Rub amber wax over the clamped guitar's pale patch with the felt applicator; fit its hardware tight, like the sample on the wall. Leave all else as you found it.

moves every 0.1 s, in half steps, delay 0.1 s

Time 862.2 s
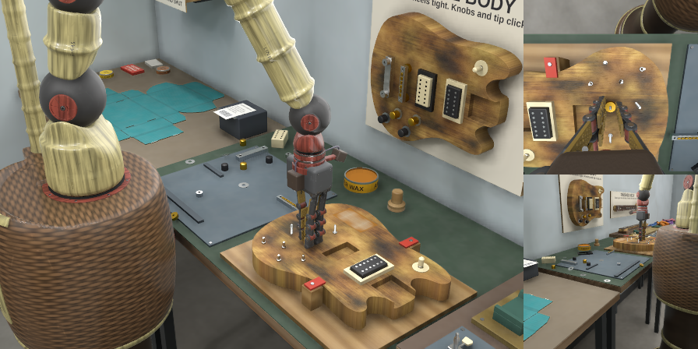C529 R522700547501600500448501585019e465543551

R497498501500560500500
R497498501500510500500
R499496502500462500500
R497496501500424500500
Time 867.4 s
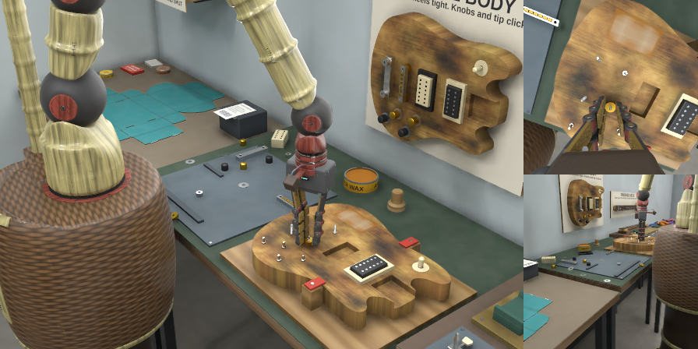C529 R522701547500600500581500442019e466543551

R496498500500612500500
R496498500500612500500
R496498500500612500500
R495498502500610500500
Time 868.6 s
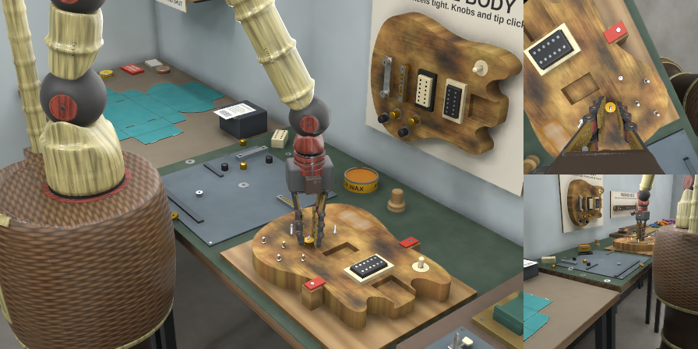C529 R522701546501600501400501498019e465543551

R496498503500610500500
R496498503500612500500
R496498503500612500500
R496498503500608500512
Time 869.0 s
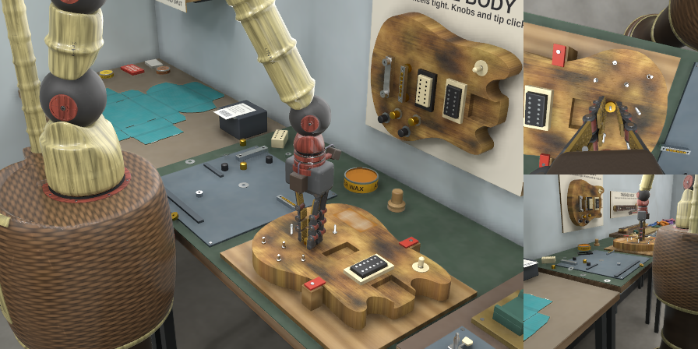C529 R522701547500600500431500573019e465543551

R497498501500588500500
R497498501500560500500
R497498501500512500500
R497498501500464500500
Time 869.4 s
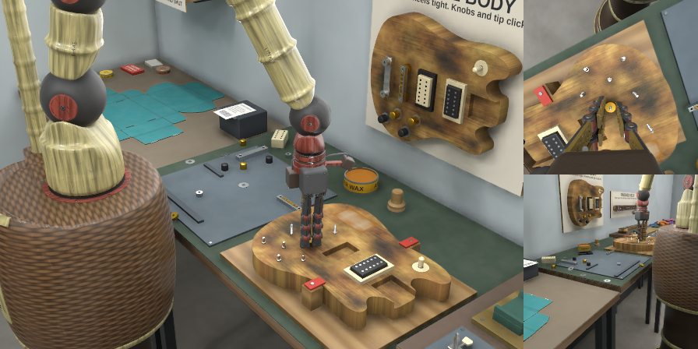C529 R522701547500600500480500598021e465543551

R499496502500424500500
R499496502500400500500
R497496501500390500500
R498496499500388500500
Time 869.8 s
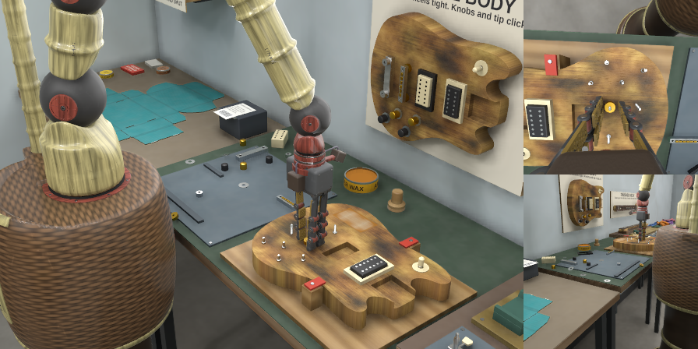C529 R522701547500600500428500570031e466543551

R498496499500388500500
R498496499500390500500
R497496501500390500500
R497496501500388500500
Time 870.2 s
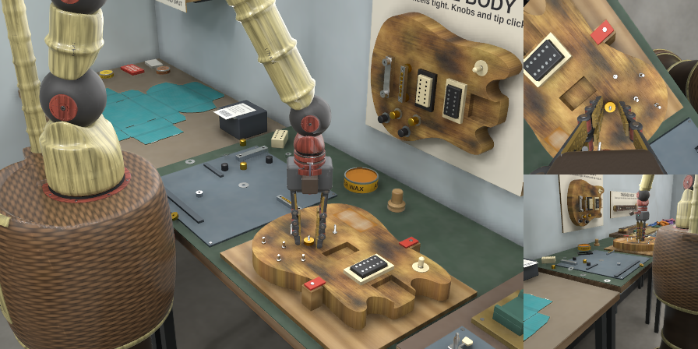C529 R522701546500600500400500504031e466543551

R497496501502388501500
R498498499502390501500
R498498499501390498500
R497498501500388500500
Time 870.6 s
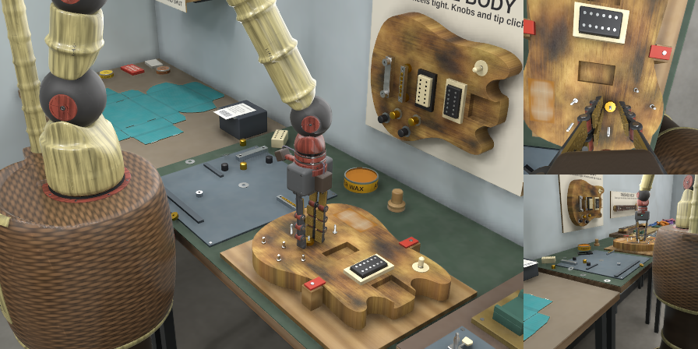C529 R522701546500600501437500422031e466543551

R497496501500388500500
R499496502500388500500
R497496501500390500500
R497496501500390500500
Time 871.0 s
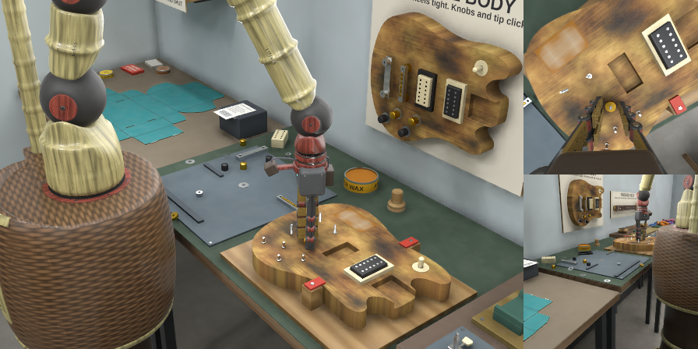C529 R522701546500600500506500400031e466543551

R497496501500388500500
R497498501500388500500
R497498501500390500500
R499496502500390500500
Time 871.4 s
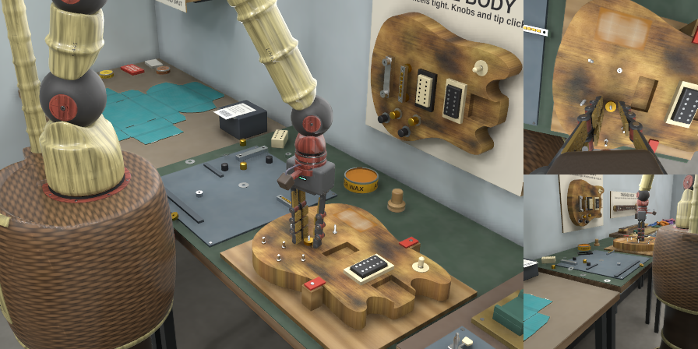C529 R522701546499600500584501445031e466543551

R499496502500388500500
R497498501500388500500
R497498501502390501500
R496496503502390501500
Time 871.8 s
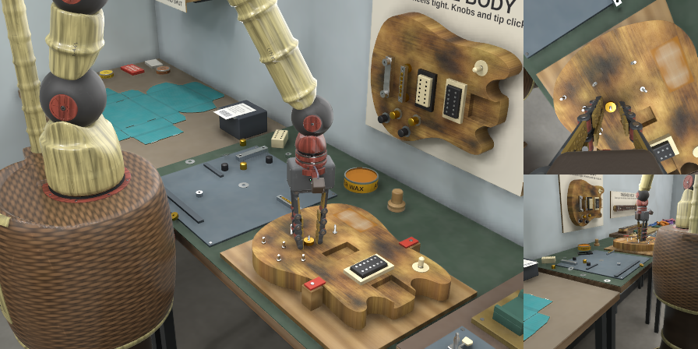C529 R522701547499600499599501515031e466543551

R497496501501388498500
R496496500501392498469
R496496500500412500500
R497496501500436500500
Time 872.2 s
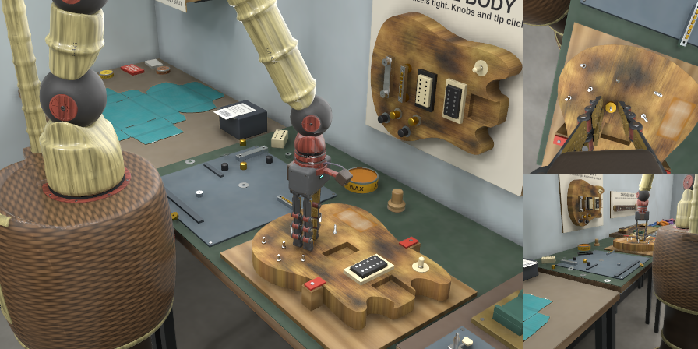C529 R522701547500600500549500587031e466543551

R499498502500466500500
hold
hold
hold
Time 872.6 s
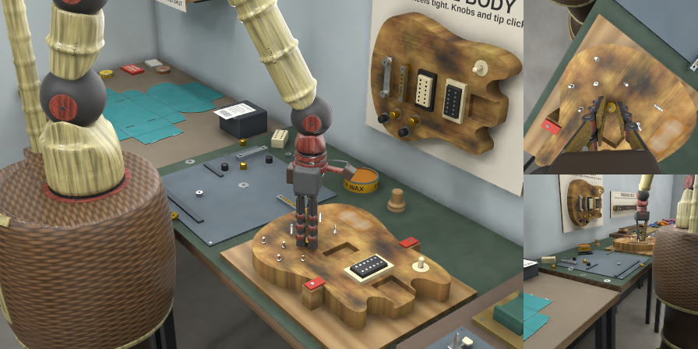C529 R522701547500600499529501596020e466543551

hold
hold
hold
hold
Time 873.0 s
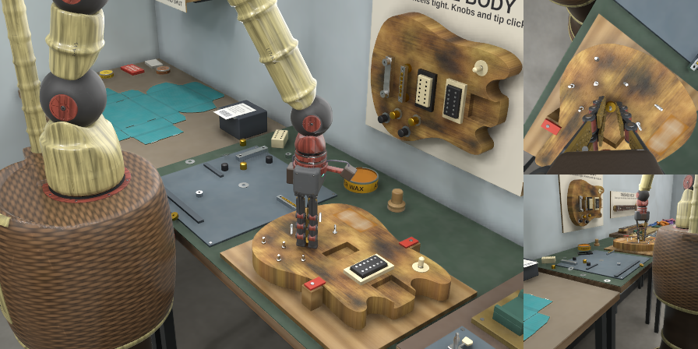C529 R522701547500600500530501596019e466543551

hold
R497496501500522500500
R497496501500550500500
R497496501500578500500
R497496501498598499500
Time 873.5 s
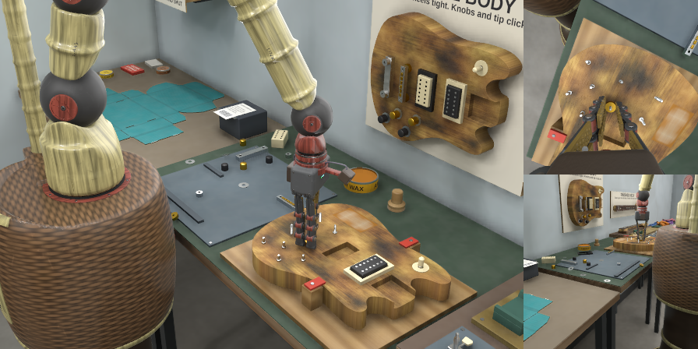C529 R522701547500600500552500585019e466543551

R497496501498608499500
R497496501500612500500
R497496501500612500500
R496496500500612500500
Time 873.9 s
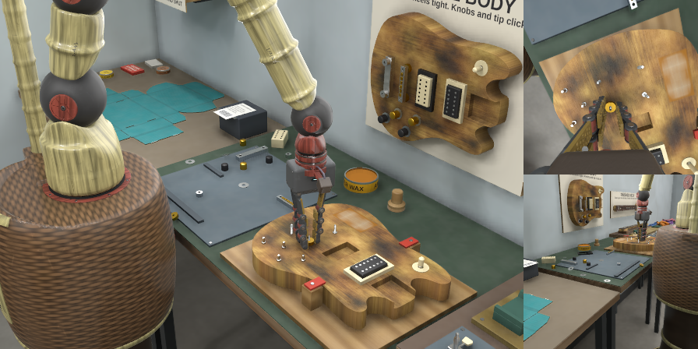C529 R522701547500600500598500521019e466543551

R496496500500612500500
R496496500500610500500
R496496500500610500500
R496496500500612500500
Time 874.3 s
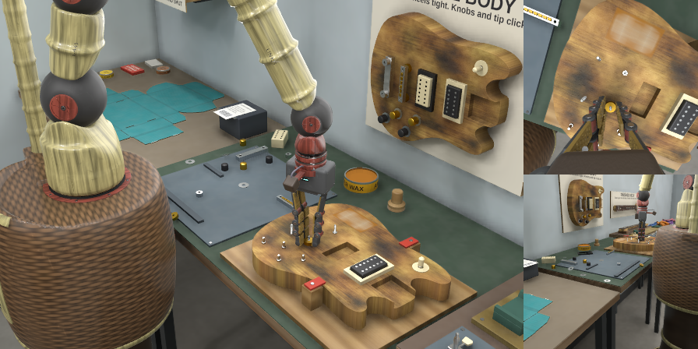C529 R522701546500600500581500442019e466543551

R496496500499612502500
R496496500499610502500
R496496500500610500500
R496496500500612500500
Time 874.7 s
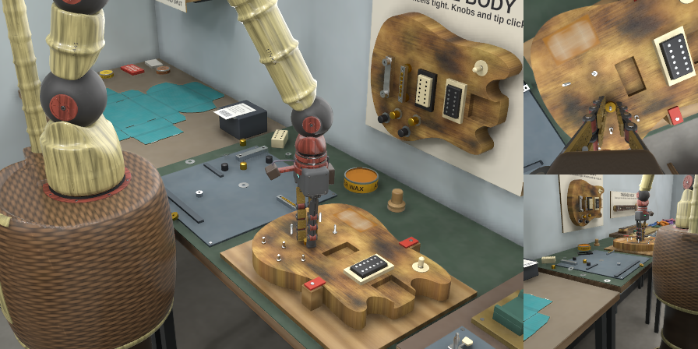C529 R522701546500600501512501401019e466543551

R495496502500612500500
R495496502500612500500
R495496502500610500500
R495496502499610502500
